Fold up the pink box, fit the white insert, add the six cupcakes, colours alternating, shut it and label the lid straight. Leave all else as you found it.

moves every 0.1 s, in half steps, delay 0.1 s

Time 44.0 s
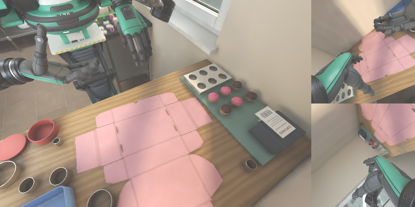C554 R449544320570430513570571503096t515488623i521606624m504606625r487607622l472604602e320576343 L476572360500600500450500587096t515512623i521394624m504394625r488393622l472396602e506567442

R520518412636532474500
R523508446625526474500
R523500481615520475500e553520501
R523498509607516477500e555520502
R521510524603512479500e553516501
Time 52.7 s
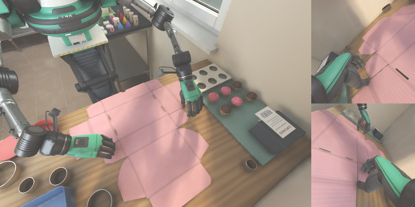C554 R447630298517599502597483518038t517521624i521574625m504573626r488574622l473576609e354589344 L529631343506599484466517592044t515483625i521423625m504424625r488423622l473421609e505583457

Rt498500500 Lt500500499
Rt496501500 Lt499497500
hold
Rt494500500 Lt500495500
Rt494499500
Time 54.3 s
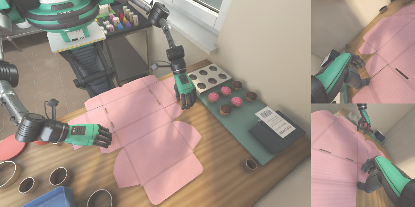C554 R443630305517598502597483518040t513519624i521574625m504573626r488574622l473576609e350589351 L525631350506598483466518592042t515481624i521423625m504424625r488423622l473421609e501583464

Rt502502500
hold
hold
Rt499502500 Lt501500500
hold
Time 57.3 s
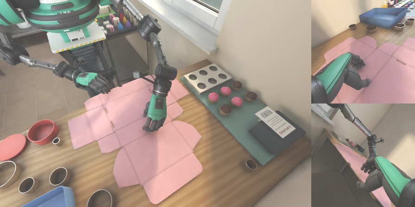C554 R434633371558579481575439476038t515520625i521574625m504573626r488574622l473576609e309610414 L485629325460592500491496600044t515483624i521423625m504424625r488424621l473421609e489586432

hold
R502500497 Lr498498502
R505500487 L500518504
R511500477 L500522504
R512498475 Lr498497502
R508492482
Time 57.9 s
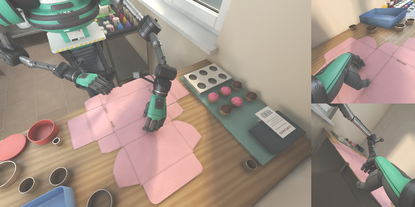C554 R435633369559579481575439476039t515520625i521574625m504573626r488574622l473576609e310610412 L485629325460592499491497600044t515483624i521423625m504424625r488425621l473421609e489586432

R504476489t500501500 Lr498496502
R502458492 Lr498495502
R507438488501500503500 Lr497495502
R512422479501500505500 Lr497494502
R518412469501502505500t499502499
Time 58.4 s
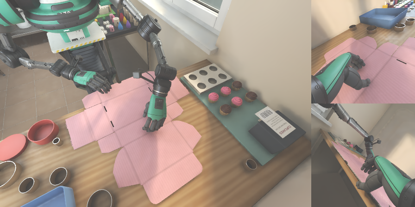C554 R436625366558579481576439476040t516519625i521574625m504573626r488574622l473576609e312611409 L485629325460592499491497600044t515483624i521423625m504424625r488425621l473421609e489586432

R521410464501502505500
R525410457503500506500t498503499
R528414452t497504500 Lr497494503
R534424446501500503500e577506432
R537434441501500503500t497504500e577498432
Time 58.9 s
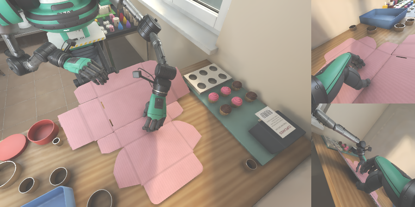C554 R441601358554582483578443475040t516519624i521574625m504573626r488574622l473576609e327615397 L485629325461592498491498600044t515483624i521423625m504424625r487424621l473421609e489586432

R538440439
R538442436t498503500
R537444438
R531452447e543472439 Lr498493502
R506496490e494492483
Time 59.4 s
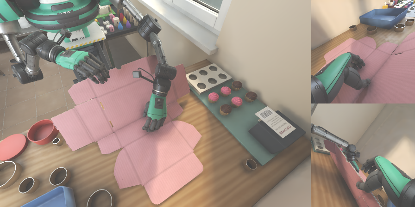C554 R450585343553583483579444474040t515519625i521574625m504573626r488574622l473576609e345612380 L485629325461592498491498600044t515483624i521423625m504424625r487424622l473421609e489586432

R478546538t499505499e449518540 Lt499501500
R460572567t500504499
R460576572 Lr497492502
R464582565
R469588556499500497500
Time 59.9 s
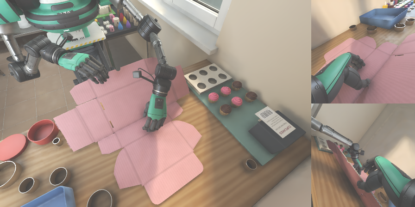C554 R445594352553583483579444474037t514522624i521574625m504573626r488574622l473576609e334615388 L486629325461592499491498600044t515483624i521423625m504424625r488423622l473421609e489586432

R475596546499498495500
R480604534499498495500t501500500 L500520504
R484608528499500495500 L500504504505502503500
R486602524499500495500t501498500 L499488509504506500500r497493501
R491566516 L497484517500518496500
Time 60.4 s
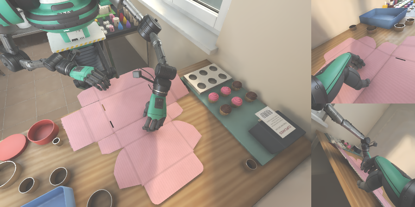C554 R438620363557580481576440476036t515523624i521574625m504573626r488574622l473576609e315613405 L485629325461592499491497600044t515483624i521423625m504424625r487422622l473421609e490586433

R496524507t500498500 L493486524496528491500r500500499
L490492529493532489500r502505499e513494517
L491498532493532489500r502506499
R500500500 L492500530491534488500
R500502500501500498500 L492502530492534486500r501502500
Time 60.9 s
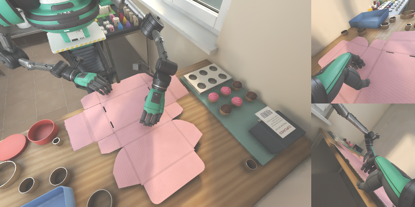C554 R437628365558579481575439476038t515521624i521574625m504573626r488574622l473576609e311611408 L484627331469595504514501599044t515483624i521423625m504424625r487421622l473421609e493585436

R500500500 L492502530492534486500
R500500500500500500500 L492502530493532489500
L492502530493532489500
L492502530494532487500
L492502530492534486500
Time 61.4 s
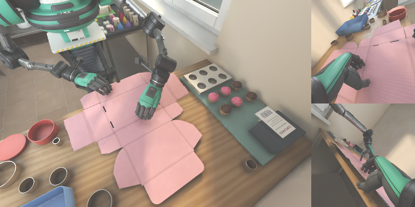C554 R437628365559579481575439476038t515521624i521574625m504573626r488574622l473576609e311611408 L482627339482598504543504590044t515483624i521423625m504424625r488423622l473421609e494585441

L489502531492534486500
L491504532493532489500
L492506530493530489500
L494510522494524490500
L495518516497518494500
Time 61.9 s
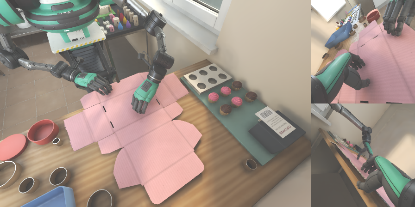C554 R437628365559579481575439476038t515521624i521574625m504573626r488574622l473576609e311611408 L481628347495600500568504573044t515483624i521423625m504424625r488423622l473421609e496586446

L497528510498510496500
L500538504t501500500
Rt500502500 L501532503
L501526503t502502501
Rt500505500
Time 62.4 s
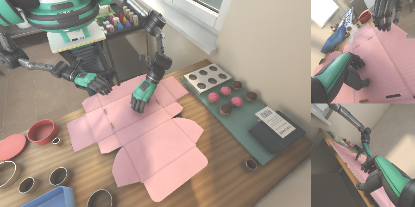C554 R437628366559579481575438476042t515517624i521574625m504573626r488574622l473576609e311611408 L480632349499600497574502567043t514481623i521423625m504424625r488423622l473421609e496586447

hold
R505494496t500506500
R518474485502496508500t500507500 Lt502503501
R530450473506494517500e550520455 Lt503503502
R539444465505496519500t499510499e568522447 Lt503504502
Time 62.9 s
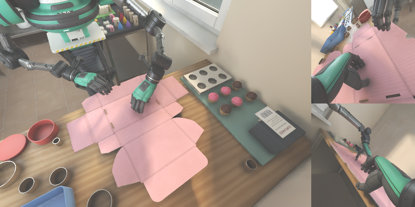C554 R438627365557580482576440476043t516516625i521574625m504573626r488574622l473576609e313612406 L480632349500600498574502567043t514481624i521424625m504424625r488423622l473421609e496586447

R542454460504500516500t499511499e574518449 Lt504504502
R544468449504504516500t499511498e578512451
R543482442506508517500t499511498 Lt504504501
R544500438506512517500
R544516438504516516500
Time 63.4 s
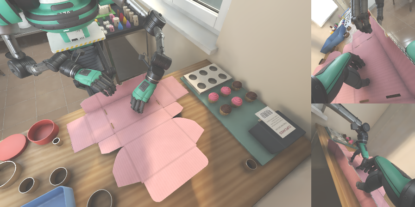C554 R447616355544589486584454473039t516519625i521574625m504573626r488574622l473576609e331616394 L480631349500600498574502567043t514481625i521423625m504424625r488423622l473421609e496586447

R541534443504518516500t499508499e553494461 Lt504505500
R531540455505516515500t499507499e529488454 Lt505505500
R505512491501502503500e488490470
R479476532495488488500t500504499
R462470561493480480500t499503500 Lt504506501
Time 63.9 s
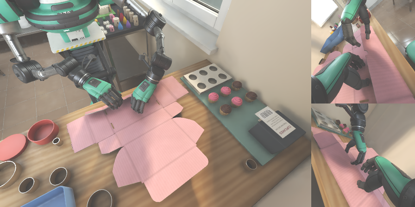C554 R453621344533593486585464462035t515524624i521574625m504573626r488574622l473576609e341614384 L480632349500600498574502567043t515482624i521423625m504424625r488423622l473421609e496586447

R454478570493480480500t499501500 Lt504506501
R457480558495484485500t500499500
R464474534498490492500t500497500
R466464499499494502500t501495501
R464456470503492511500
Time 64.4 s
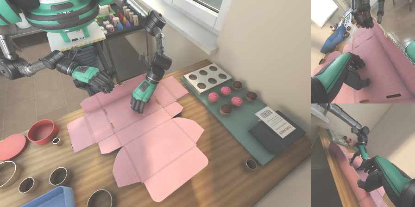C554 R443613358547587486584451476034t514525624i521574625m504573626r488574622l473576609e323613389 L480632349500600498574502567043t515482624i521423625m504424625r488423622l473421609e496586447

R465452445506488522500
R464452430507486527500t500499500 Lt505507502
R463450425506486529500
R465452429505486526500
R478468455504492516500
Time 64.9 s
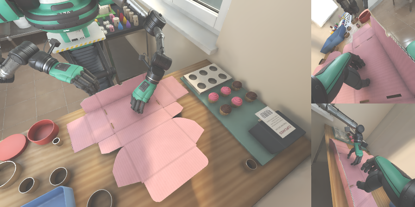C554 R432601345532594494593467483038t515521625i521574625m504573626r488574622l473576609e322602368 L480631349500600498574502567044t515482625i521423625m504424625r488423622l473421609e496586447

R494488483
hold
hold
hold
Lt505507500
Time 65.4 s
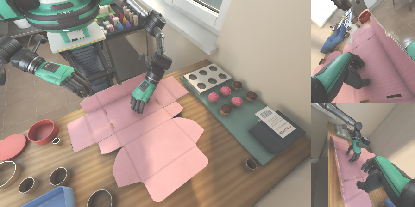C554 R429597340526596496595474486038t515521624i521574625m504573626r488574622l473576609e323598362 L480631349500600498574502567044t515482625i521423625m504424625r488423622l473421609e496586447

R505502499
hold
R505502499
Lt504507501
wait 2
Rt515482499i500516500m500512500r500514500l503502501
Rt514476501i499512501m500517502r501517501l502513498
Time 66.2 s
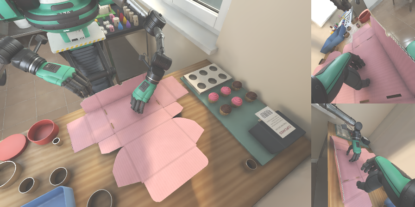C554 R429597340526596496595474486038t515521624i521574625m504573626r488574622l473576609e323598362 L480632349500600498574502567044t515482624i521423625m504424625r488423622l473421609e496586447

Rt513473498i500517499m500517501r500517500l500515497
Rt513476494i502517498m500517500r499517498l497514497
Rt514477490i502517497m501517499r498517497l495513496 Lt505508501
Rt514484491i502517496m501517498r498517496l495513495
Rt516492492i502516494m500517496r498516495l496513494
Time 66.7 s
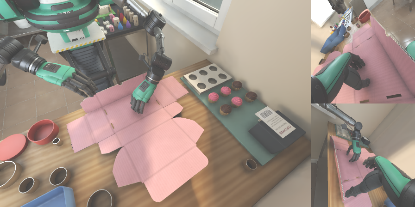C554 R429597340526596496595474486096t539482620i522601624m504600627r487602621l471595606e323598362 L480632349500600498574502567044t515482624i521423625m504424625r488423622l473421609e496586447

Rt517498493i502516493m500517495r498516493l496511493
Rt517499493i501515492m500517494r498516492l498507495
Rt516500492i501515491m500517492r498515491l498505496
Rt515500492i501512491m500516491r499514491 Lt505507502
Rt515500490i501509492m500514491r499510492
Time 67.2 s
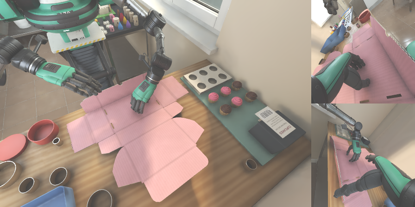C554 R429597340526596496595474486096t565478609i525627613m505628619r484629610l466609599e323598362 L480632349500600498574502567044t515483624i521423625m504424625r488423622l473421609e496586447

R502504492t514501490i501506495m500510494r499508494l499505496 L500522507t505511501i500497500m500496500r500497500l500497500
R504526465500506500500t513500490m500507496r500506495 L499508506499500502500t505518500i500491500m500491500r500491500l500491500
R508550435500512500500t511502491i501506494m500505496l499504496 L497492510494500499500t506526498i500486500m500486500r500486500l500489499
R508562419500514500500t511502490i500505495m500505496r500504497l498504496 L489486510484500491500t504530496i500484500m500484500r500484500l500489497
R507562418499514502500t511501488m500505497l498504496 L481482509475502483500t498512498
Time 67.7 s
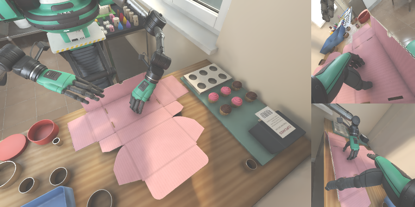C554 R430602333526597496595474482096t588484595i526636605m505646608r483642600l465616594e323599363 L480631350501600497575502566069t519498625i521414626m504415625r487414622l472412609e496586448

R504562419499516502500t510503489m500503498l498504496 L471490513470504476500t495497501l500496499
R506564420498516499500t510504488i500500499m500504496r500500499l499504495 L469496514469504475500t496491502e509498556
R507566418498516499500t509505489m500503497r500501498l499504495 L470502512469504475500t498493501l500499500
R508564416498516499500t507504491i500501499r499502497l499504495 L473508510472504477500l500498499
R509562417498516499500t507504491r499504495 L479512508478504482500
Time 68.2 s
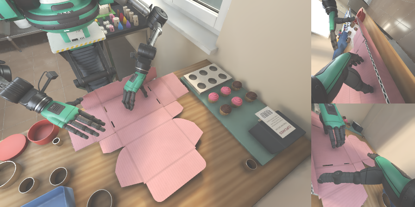C554 R431619311525597492592474469096t605487576i525637604m505653602r483644599l463620589e328600363 L474628352520594471577503564085t516504624i521404625m504404625r487403622l472405607e498586461

R508564419498514499500t506505490l498504495 L484520507482502487500
R509566422497514501500t507504487i500500499 L490530506491502492500
R512566428499514502500t507505485r500500499l499502497 L496536502
R515564451499510502500t506506486i500499501 L502530501
R522558474497506501500t504504490r500501499l500499501 Lt501498501
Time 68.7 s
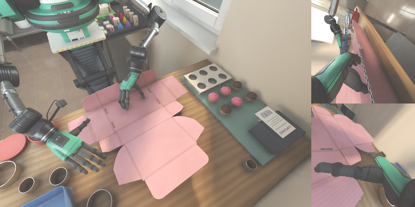C554 R433636290523597489587475457096t616497559i526639602m505653602r482647596l461625583e339600360 L470632353528586458579504562085t514504624i519405625m504404625r487403622l473405607e497588467

R535538488t502501494r500503496l501498502 Lt503498501
R549514496 L505526499504500500500t504497501i503498500
R554502499r500501499 Lt505497501i504498500
R549500499r500501498 Lt506496501
R532500498 Li505498500
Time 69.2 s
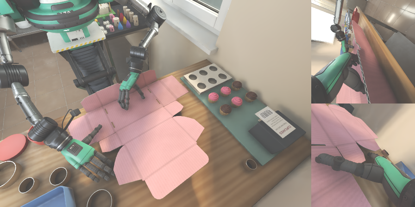C554 R443643288522597488586474455096t620502550i526639603m505653602r482646596l462623585e350599360 L470632353529586457579505562085t512504624i518405625m504404625r487403622l473404607e497589467

Lt507496501i505498500
R504502498r500503496 Lt507496501i506498500
L504526500t508496501
Li506498500
Rm500500499r500501498 Lt508495501i507498500
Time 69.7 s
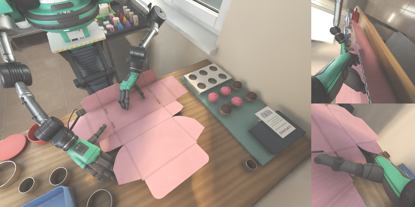C554 R446643288523597487586474455096t620501549i526639603m504653602r482646596l462623585e353598359 L470632353529586457578504562085t513504624i519404625m504404625r487403622l473404607e497589467

R502502497
R500502496m500501499 Lt508495501
Rm500502499r499503496 Li506499500
Rm500501500 Lt508496501i506500501
hold
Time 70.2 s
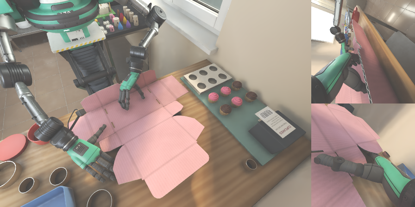C554 R446643287523597487586474455096t620501549i526639603m504654601r483645598l462623585e353598359 L470632353529586457578504562085t514503624i520403625m504404625r487403622l473404607e497588467

Rr500502498
R503488495502490501500m500501499 L502532501t508495501i506500500
R508458491501474503500r501500500 L502538501
R512436488501462503500r500498502 L502540501
R513432489503456502500i501501498 Li506500500
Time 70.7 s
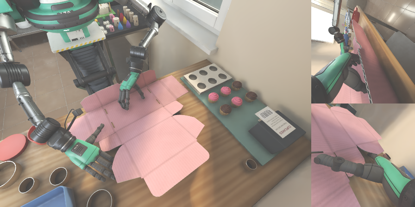C554 R446639287523597489589475462096t620501549i525638604m504655601r482647595l462623585e353596357 L470632352529585457578505562085t514504624i521403626m504404625r487403622l473404607e497589467

R510436494503456502500i502504495r500498502 Lt509494501
R510438503502454501500 Li508500500
R505446515502454501500i501508492 Li508499500
R499454521502456501500i501506494 Lt509492501
R494462529502456501500i501504496 Lt510492501i509500500
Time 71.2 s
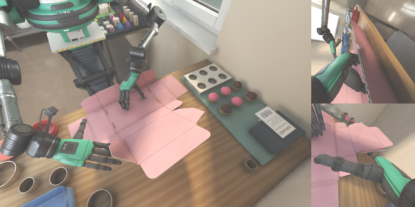C554 R448623288524597499597476500096t620501549i526640601m504655600r482645598l462623585e360584349 L470632352530585457578504563086t514504624i520404625m504404625r487403622l473404607e497589467

R491464539502454501500i504501499
R484470546502456501500i506500500 Lt510491502
R473478554502460501500i508500499
R465492563501470503500
R459508573501482503500i506501499 Lt510491502i509500501
